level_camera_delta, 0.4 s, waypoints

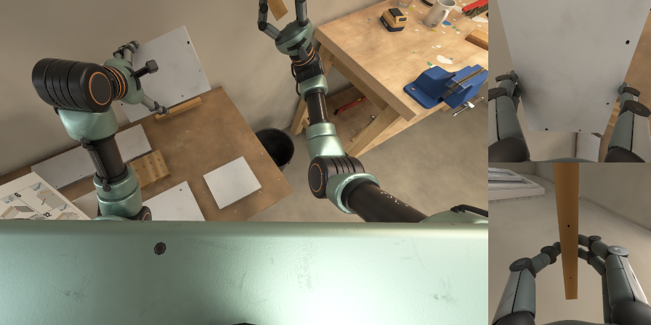R 57 226 489, -58 -82 4, 81 -57 13, 17, tips 0 -18 145, 12 16 146, -12 16 146. L -241 378 405, 3 66 75, 36 70 -62, 126, tips 0 82 142, 12 -80 143, -12 -80 143. Base. Camera 744, 0 91 42, 100 0 0

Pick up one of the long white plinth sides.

R501500500500500500485t500533482i500471485m500471485 L501498500500500500500t500456509i500536509m500535509 B499501504
